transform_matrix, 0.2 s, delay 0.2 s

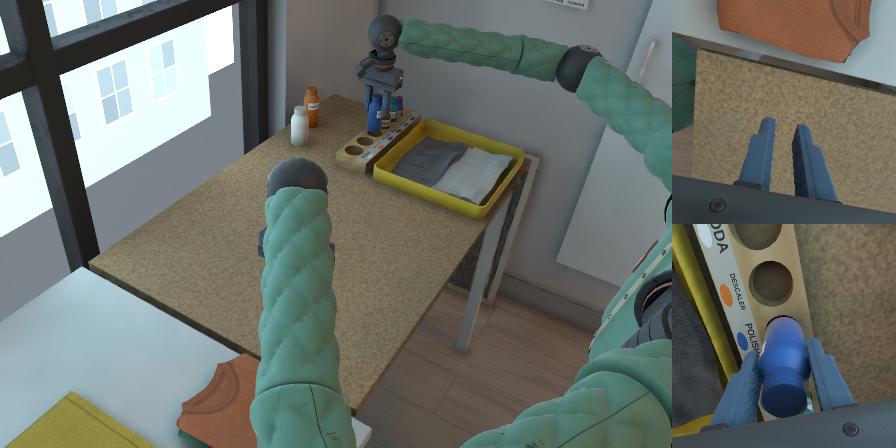R 870 -404 889, 0 0 -100, 100 0 0, 37. L 617 344 952, 0 0 -100, 100 0 0, 16. Base. Camera 225 941 1661, 38 -69 -62, -85 -52 6
right matrix: -0.004 1.000 0.002 0.870 1.000 0.004 0.000 -0.404 0.000 0.002 -1.000 0.889; gripper: 0.037
left matrix: -0.005 1.000 -0.002 0.617 1.000 0.005 -0.004 0.344 -0.004 -0.002 -1.000 0.952; gripper: 0.016
base: 0.000 0.000 0.000

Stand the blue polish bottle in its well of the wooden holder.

right matrix: -0.004 1.000 0.002 0.867 1.000 0.004 0.000 -0.408 0.000 0.002 -1.000 0.883; gripper: 0.034
left matrix: -0.005 1.000 -0.002 0.617 1.000 0.005 -0.005 0.344 -0.005 -0.002 -1.000 0.952
